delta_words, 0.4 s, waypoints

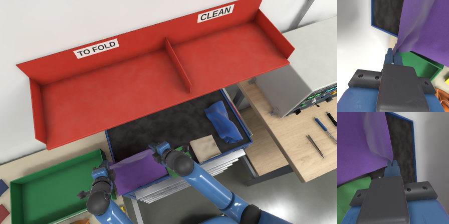R -89 884 264, -57 65 51, -26 -73 64, 2. L -291 882 184, -20 68 71, 25 73 -63, 6. Base. Camera 991, -2 90 44, 100 2 0

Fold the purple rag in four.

R right 4 near 9 close 2 L right 4 near 9 close 2 B500500500
